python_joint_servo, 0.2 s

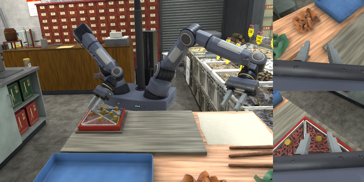R joints -20 45 24 114 85 -74 131, 485 -54 100, 68 -35 -65, -46 -89 0, 40. L joints 31 34 -46 64 71 84 71, 485 590 199, 73 -35 -59, -44 -90 0, 40. Torso joints 450. Camera 1281 583 538, -85 -40 -34, -41 91 -5
right.servo_j([-0.358, 0.784, 0.421, 1.988, 1.478, -1.283, 2.292])
right.gripper.move(0.040)
left.servo_j([0.537, 0.593, -0.809, 1.124, 1.240, 1.471, 1.243])
left.gripper.move(0.040)
torso.move(0.450)

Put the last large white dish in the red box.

right.servo_j([-0.403, 0.694, 0.474, 1.988, 1.593, -1.333, 2.219])
